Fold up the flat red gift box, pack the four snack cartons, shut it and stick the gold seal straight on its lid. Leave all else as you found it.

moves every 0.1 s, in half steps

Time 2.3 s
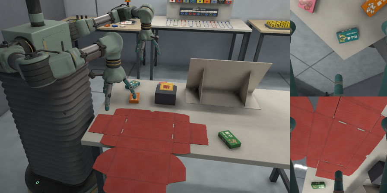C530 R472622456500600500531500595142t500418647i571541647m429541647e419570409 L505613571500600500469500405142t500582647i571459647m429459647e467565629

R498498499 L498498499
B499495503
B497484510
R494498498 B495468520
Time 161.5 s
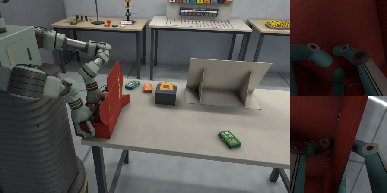C530 R442667449533594489465501406003t500485643i507503643m497506642e416575396 L446669488521596483597477491012t500497644i516490608m483490609e441608567

R512494498498490499500t500499500i501500500m499500500
R520494498498486499500t500498500i502501500m499501500 Lt500506505
R525494497499482497500t500498500i502501500m499501499
R524494499499482497500 Lt500507506
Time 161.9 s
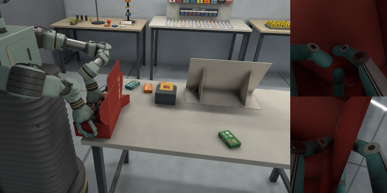C530 R445667448534594491473500404009t500482644i509505644m495508643e415574396 L446669488521596484597477491012t500497644i516490608m483490609e441608567

R522492498499482497500 Lt500508506
R522492500499480497500t500501499 Lt500509507
R524492499499480497500i501498499
R523494501499482497500m500499499 Lt500510506
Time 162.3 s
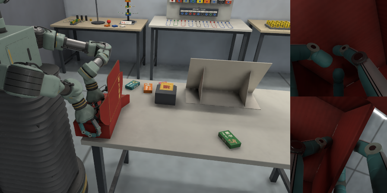C530 R449666448536593494484500401011t500481644i509507644m494508643e414572395 L446668488521596484597477491012t500497645i516490608m483490609e441608567

R517496501501488498500i501497499 Lt500511506
R508498501501492498500t500502499i501496499m501498499
R504498502i502495499 Lt500512506
Lt500512507
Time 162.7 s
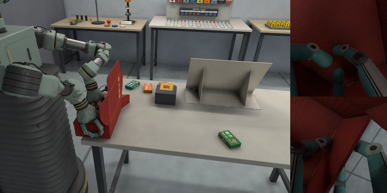C530 R451665448537593496489500401011t500481644i509507643m494508642e414572394 L446668488521596484597477491012t500497645i516490608m483490609e441608567

Ri502494500m501498500 Lt500513507
hold
Rt500494503i504499504m491500504 Lt500513507
Ri503500504m491501504 Lt500514507
R501500503i502499503
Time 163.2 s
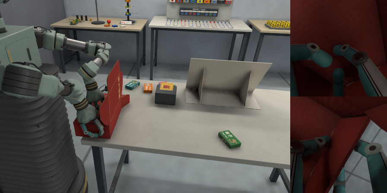C530 R451665448538593496490500401018t500476646i511508646m489508645e414572394 L446668488521596484597477491011t500498646i516490608m483490609e441608567

Rt500498501i498497501 Lt500515507
Ri497496500
R500502500i496495500
R500502500500502500500i495495499 Lt500515508
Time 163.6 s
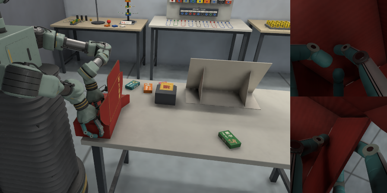C530 R451665448538593496489500401021t500474647i510508648m486509647e414572394 L445668488521596484597477491011t500499645i516490608m483490609e441608567

R500504500i494494499
Rt500502499i497496498m501499499
Rt500514495i484488488m515491491
Rt500525488i471480474m528483479
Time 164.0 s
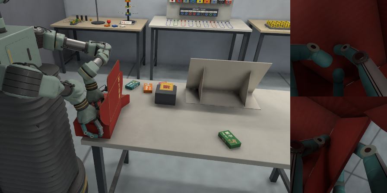C530 R451666448538592496489500401016t500476646i507507647m488508645e414573394 L445668488521596484597477491011t500499646i516490608m483490609e441608567

Rt500531482i465476463m534479470 Lt500516508
Rt500522486i469479467m529482473
Rt500522487i468479467m529483474
hold
R500498506500498496500
R498502506500498489500 Lt500517508
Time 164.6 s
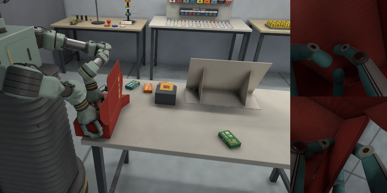C530 R451666447538592495488499401003t500485643i503504645m493504643e414573394 L445668488521596484597478491011t500498646i516490608m483490609e441608567

R498506506500500485500t500522486m529483473
R498510506499500482500
R498514506499500482500
R498516506499498482500e510518513
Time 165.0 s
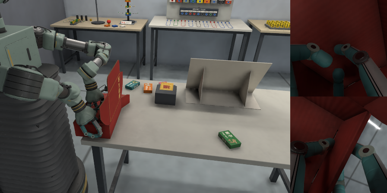C530 R451666447545589494488499401002t500485643i503504645m493504642e414575394 L445668488521596484597477491010t500500646i516490608m483490609e441608567

R499516508501498487500e515498526
R500516506501498492500t500522486e520478541
Rm529482474e517476533
hold
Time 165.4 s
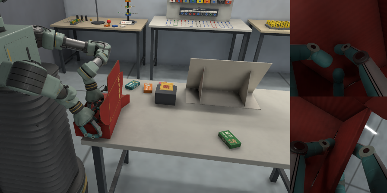C530 R451667448553585494488500401002t500486642i503505645m494505642e417571398 L445668488521596484597477491010t500500646i516490608m483490609e441608567

Lt500515507
hold
hold
R498518504t500517491i473481474m524485481 Lt500514507
R499522502t500513494i477484480m520487486
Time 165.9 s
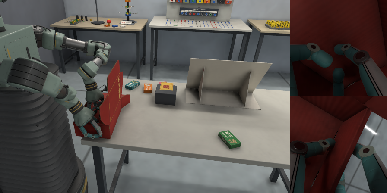C530 R451667448553585494488500401003t500486642i503505645m494505642e417570399 L445668488521596484597477491010t500500646i516490608m483490609e441608567

R499524502t500510496i480485484m517489489
R499526502500500504500t500508497i482487486m514490491
R500524500t500507497i484488488m512492492
R500524500t500505498i486490490m509493494 Lt500513507
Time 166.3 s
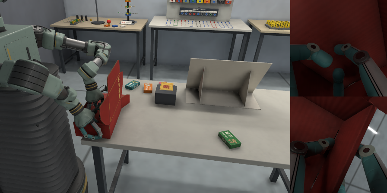C530 R451669448552585494488500401003t500485643i504505645m494505643e417572399 L445668488521596484597477491010t500500646i516490608m483490609e441608567

R500524500t500503499i488491492m507495496
R501524498t500502499i490492493m505496497
R499524497499498502500t500501500i491492494m504496498
R499524497t500500501i492492495m504496498
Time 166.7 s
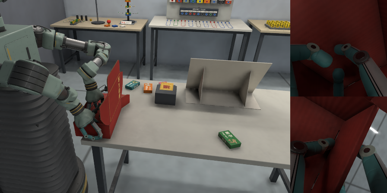C530 R451669448551586494488500401005t500485643i504506646m493506644e417572399 L445668488521596484597477491010t500500646i516490608m483490609e441608567

Ri491492494m505495497
Rt500501501
hold
Rt500500501 Lt500512507
Rm504495498
Rt500499501i492492495m503496498
Ri493492495
Rt500498501 Lt500513507
hold
Rt500500501i491492494m504495498e503514503 L496528500e496520500
R499522497t500501501i489491493m506494497e501516503 Le497524501
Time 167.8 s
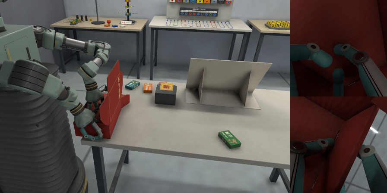C530 R451669448551586494488500401005t500485642i504506646m493506643e417572399 L445668488521596484597477491010t500499646i516490608m483490609e441608567

Rt500503500i488490491m508494495e499518502 Le500526500
Re498520499 Le500528500
Rt500502500i489490492m507494496e496520498 Le502530501
Ri489490493m506494497e494520498 L496526500e502532501
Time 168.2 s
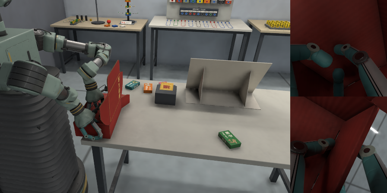C530 R451669448551586494488500401005t500485642i504506646m493506643e416572399 L445668488521596484597477491010t500499646i516490608m483490609e441609567

Rt500501501i490491493e493522497 Le504534500
Re491522496 Le504534500
Ri490491493m505495497e491524496 Lt500513507e504534500
Rt500500501i491491494e491524496 Le503534499
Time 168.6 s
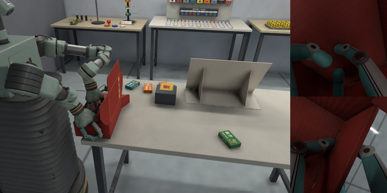C530 R451669448551586494488500401005t500485643i504506646m493506644e414574398 L445668488521596484597477491010t500500646i516490608m483490609e443612567

Rt500499501i492492494m504496498e491524496 Le503534499
Ri493492495m503496498e490524498 L498528499e503534499
Rt500498502m502496499e490524498 Le503534499
Re492524499 Le502532501
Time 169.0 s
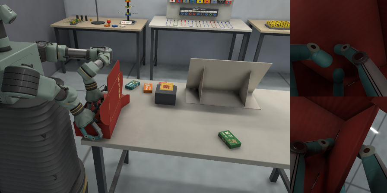C530 R451669448551586494488500401005t500485643i504506646m493506644e411575397 L445668488521596484597477491010t500499647i516490608m483490609e444615567

Rm503496498e494522498 L497530501e500530500
R499524497e498522499 Le500528500
Re501520498
Ri493493496m502496499 Lt500514506
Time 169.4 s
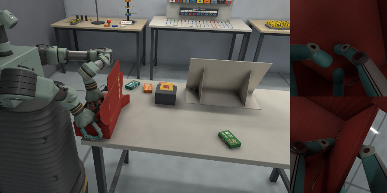C530 R451669448551586494488500401005t500485643i504506646m493506644e409576397 L445668488521596484597477491010t500499647i516490608m483490609e444616566

hold
hold
hold
R499522497499500497500t500497502i494493496m501497499
R499520497496500494500i495493496 Lt500512506
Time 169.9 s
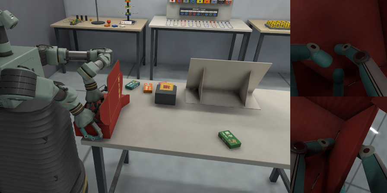C530 R451669448552585494488500401005t500485643i504506647m493506644e409576397 L445668488521596484597477491010t500500646i516490608m483490609e444617566

R498520499495502491500i495494496m500498500
R498518499496502490500t500496502
R498516499496502488500t500497502m501497500
R498516499496500488500i494493496m501497499 Lt500511507
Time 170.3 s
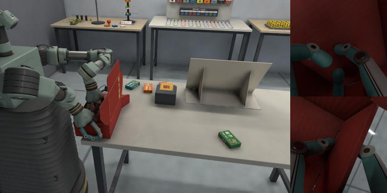C530 R451669448555583491486499401006t500485643i505506646m493507644e410577398 L445668488521596483597477491010t500500645i516490608m483490609e444617566

R498516499496500488500t500498502m502496499
R499516497497500486500
R499514497498500484500m501496499
R499514497498500484500t500497502i495493496m500497500 Lt500513507
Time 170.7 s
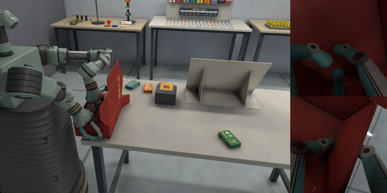C530 R451669448558580489484498401006t500484644i504506647m493507644e411577400 L445668488521596483597477491011t500499646i516490608m483490609e444616566

Rt500496502i496494497m500498500
R499516497499498487500i497495498m499498501
Rt500496501i498495498m498499500
Ri499496499m498499501
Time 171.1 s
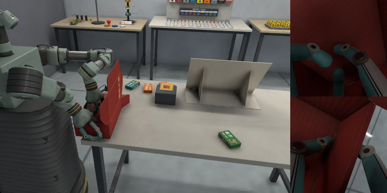C530 R451669448560580489484499401009t500481645i505507647m492507645e412577400 L445668488521596483597477491011t500499646i516490608m483490609e444616566

Rt500497501m497499501
Rt500499500i497494497m499498500
Rt500502500i494493496m502496499 Lt500514507
Rt500503499i494492495m503496498
Rt500510496i484487488m512490492
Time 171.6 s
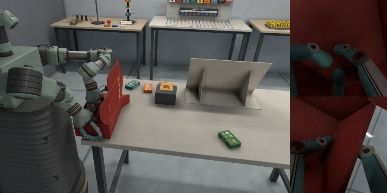C530 R451669448560580490484499401010t500481645i504507647m492507645e412577400 L445668488521596483597477491011t500499646i516490608m483490609e444616566

Rt500520489i473480475m524484481
R499516497t500525484i466476463m531480470
R499514497498494488500t500522486
R499514497499494487500t500523486i466477463m530480471
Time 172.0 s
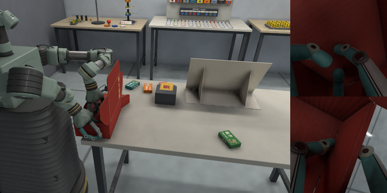C530 R451669448559580489484498401003t500486643i503505646m494506643e412577400 L445668488521596483597477491011t500499646i516490608m483490609e444616566

Rt500522486
Re510502517
R499512497499494487500e511482537
R498512499e511464557
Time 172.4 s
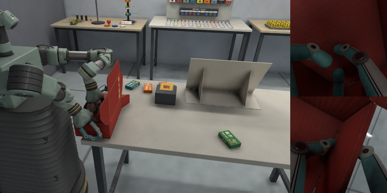C530 R451669448559580489484498401003t500487643i503506646m494506643e412575403 L445668488521596483597477491011t500499646i516490608m483490609e444616567

Re512458570 Lt500515506
R499510497501494487500e510466560
Re511486541
Lt500513507
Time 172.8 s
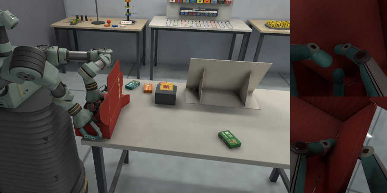C530 R451669448559580490485498401003t500487643i503506646m494506644e412565413 L445669488521596483597477491010t500500645i516490608m483490609e444617566

R499510497 Lt500512507
hold
Lt500511507
hold
R499514497497496486500e517532496 Lt500511507
R497516497495498485500e520540498
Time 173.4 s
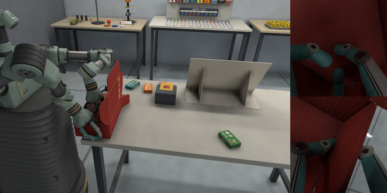C530 R451669448560580489485498401003t500487643i503506646m494506644e412565414 L445668488521596483597477491010t500499645i516490608m483490609e444617566

R496518498494498484500e523544501
R496522498493500486500e527544509
R496524498491502485500e530544521
R496526498489506485500e535546525
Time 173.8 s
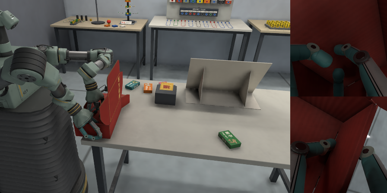C530 R451669448560579488486496401003t500487643i503506646m493506644e412567412 L445668488521596484597477491010t500499645i516490608m483490609e444617566

R496528498487508484500e536548532 Lt500511507
R496530500486508486500e537548537
Re536542543
hold
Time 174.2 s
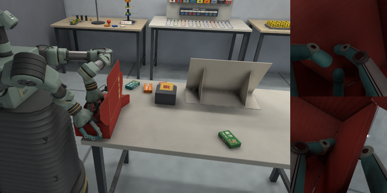C530 R451669448560579486485494401002t500486643i503505646m494505643e413570409 L445668488521596484597477491011t500499646i516490608m483490609e444617567

hold
R497530503 Lt500512507
R497530503487506484500
hold
Lt500513507
hold
Rt500513494i480487485m517490488
Rt500501500i499500500m501500500
Rt500499500i501501500m499501500 Lt500514506
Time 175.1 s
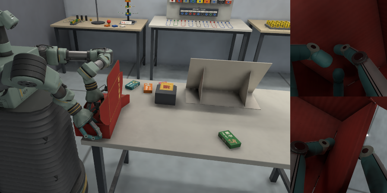C530 R451669448559579486484494401004t500485643i504505647m493505644e413570409 L445668488521596484597477491011t500499646i516490608m483490609e444616567

Rt500497500i502501500m498501500
Rt500497500i502500499m498500499
hold
hold
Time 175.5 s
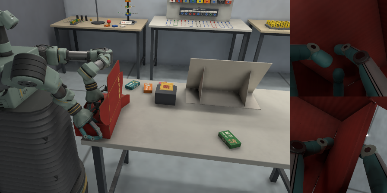C530 R451669447559579485484494402008t500483643i506506647m492506644e413570409 L445668488521596484597477491010t500500646i516490608m483490609e444617567

hold
Rt500498500 Lt500512507
Rt500498501
Rt500498501
Rt500498501i500500499m498500501
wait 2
Ri500499500
hold
Rt500497501
Rm498499501
hold
Rm497499501
R497530503489504485500t500493502i506503500m490503502
R496524505490504487500t500486503i517509500m484506503e529528540
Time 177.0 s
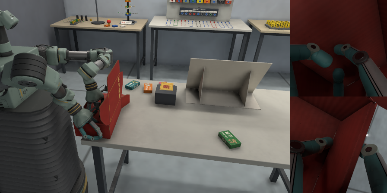C530 R451669447559579485484494402011t500481643i507506646m491506643e413570409 L445668488521596484597477491010t500499646i516490608m483490609e444616567

R496520505493502491500t500483504i518509501m481508504e523528527
R496514505494502493500t500482504i512505501m479508505e518526514
R495510502493502495500t500483504i504501501m477508506e516522509 Lt500513507
R495504502494502498500t500497503m486505505e511520500
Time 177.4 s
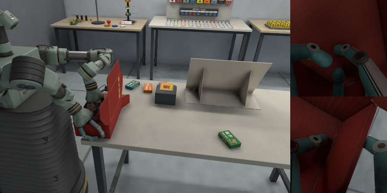C530 R451668448559579487485495401033t500470645i523514647m486510642e412572407 L445668488521596484597477491011t500499646i516490608m483490609e444617567

R495500502497502501500m490503504e504516491
R496498500501500507500m492502504e496512483
R496492500504500510500t500505500e489508474
R496486498505498515500t500504499i496497498m497499502e484500470 Lt500514507
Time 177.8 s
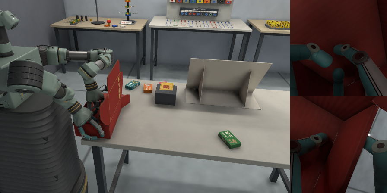C530 R450668448557582488486495401034t500471647i522513647m483512644e411573403 L445668488521596483597477491011t500499646i516490608m483490609e444616567

R496482500506498516500t500508497i490494495m504496498e480494470
R498480499508496516500t500502500i501500500m496501501
R497482501508496516500
R499486502508496512500i507503503
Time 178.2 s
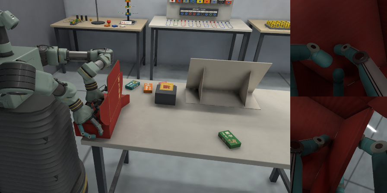C530 R449665449549587493489498401031t500475646i520511646m480511646e407572398 L445668488521596483597477491010t500499646i516490608m483490609e444617567

Ri503502501
hold
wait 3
Lt500514507
R501502498
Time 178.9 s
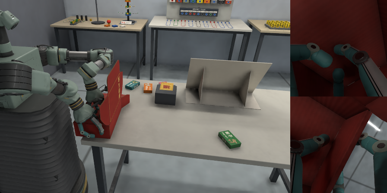C530 R449664449547588495490500401036t500474647i523513647m477513646e406572396 L445668488521596484597477491010t500499646i516490608m483490609e444616566

hold
hold
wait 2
R500496500 L496530500
R500488500e502488505 Le497518501
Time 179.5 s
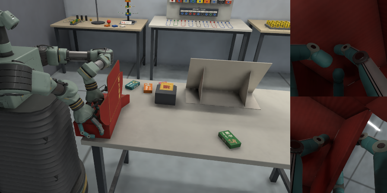C530 R449664449546588495489500401036t500474647i523513647m477513646e406572396 L445668488521596484597477491010t500499646i516490608m483490609e444616566

R502478501e502478505 Le496516500
R500470500e505468504 Le496512500
R500464500e504466502 Le495510502
R500458500e504460502 Le493508501
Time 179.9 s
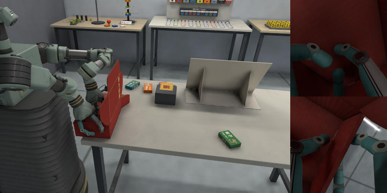C530 R449660449547588495490500401036t500474647i523513647m477513646e407567397 L445668488521596484597478491010t500499646i516490608m483490609e444615566

R500454500e502456501 L497532501e493506501
R500450500e502452501 Le490504502
R500450500e502452501 Le490504502
R500450500e502452501 L496530500e488504502
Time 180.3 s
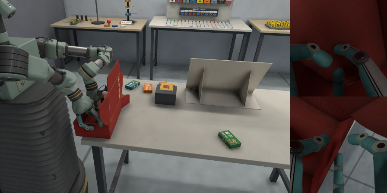C530 R449653449547588495489500401036t500474647i523513647m477513646e407559397 L445668488521596484597477491010t500499646i516490608m483490609e443612567

R500454500e502456501 Le489506500
R500458500e502460501 Le489506500
R500464500e502466501 Le489508500
R501470498e500474500 L496528500
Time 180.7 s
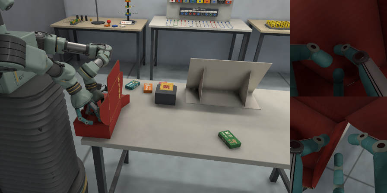C530 R449644449547588495490500401036t500474647i523513647m477513646e407551397 L445668488521596484597478491011t500499646i516490608m483490609e442610567

R501480498e500484500
hold
hold
hold
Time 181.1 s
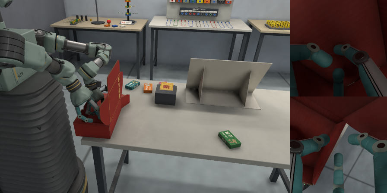C530 R449642449546588495490500401036t500474647i523513647m477513646e407549397 L445668488521596484597477491011t500499646i516490608m483490609e442609567

R493500491501500509500t500495500i504502500m496503500
R488502482502500516500t500490500i508504500m492505500e488510476
R482504475502502522500e487522464 Lt500515507
R480506474503502525500i505503500
